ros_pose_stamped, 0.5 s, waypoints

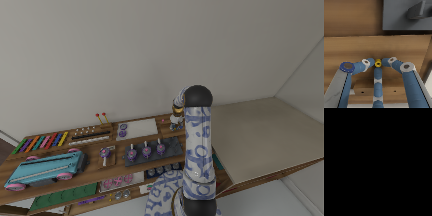R 521 -86 805, -1 2 -100, 50 87 1, 15, tips 0 -17 146, 15 9 146, -10 6 144. Base. Camera 22 132 1486, 73 -17 -66, -22 -98 0
pose: {position: {x: 0.5212, y: -0.0859, z: 0.8053}, orientation: {x: -0.259, y: -0.966, z: -0.007, w: 0.006}}
gripper: {position: 0.0147}
thumb: {thumb_x: 0.0000, thumb_y: -0.0173, thumb_z: 0.1464}
index: {index_x: 0.0148, index_y: 0.0091, index_z: 0.1464}
middle: {middle_x: -0.0098, middle_y: 0.0059, middle_z: 0.1440}
base: {forward: 0.0000, left: 0.0000, turn_left: 0.000}

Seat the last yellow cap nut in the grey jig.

pose: {position: {x: 0.5171, y: -0.0857, z: 0.8049}, orientation: {x: -0.259, y: -0.966, z: -0.007, w: 0.005}}
gripper: {position: 0.0254}
thumb: {thumb_x: 0.0000, thumb_y: -0.0209, thumb_z: 0.1464}
index: {index_x: 0.0178, index_y: 0.0101, index_z: 0.1464}
middle: {middle_x: -0.0172, middle_y: 0.0098, middle_z: 0.1460}
base: {forward: 0.0000, left: 0.0001, turn_left: 0.000}
